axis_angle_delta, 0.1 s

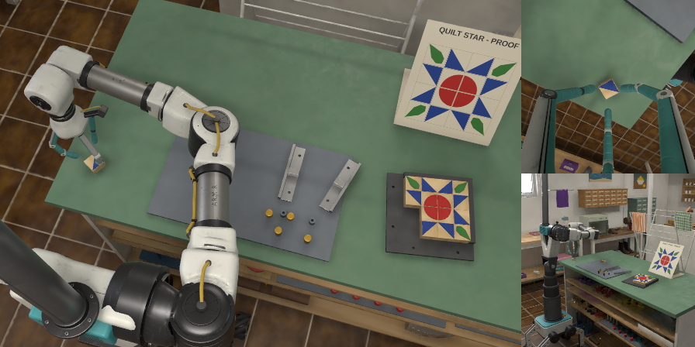R 410 251 71, -1 0 -100, -100 2 1, 55, tips 0 -34 200, 30 17 199, -29 17 199. Base. Camera -82 -333 1333, 39 10 -91, 25 -97 0

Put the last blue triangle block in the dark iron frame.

position: 0.0 0.1 -0.3; rotation: 0.56 -0.44 0.70 0.6; gripper: 5.5; thumb: 0.0 0.0 0.0; index: 0.0 0.0 0.0; middle: 0.0 0.0 0.0
base: 0.0 0.0 0.0
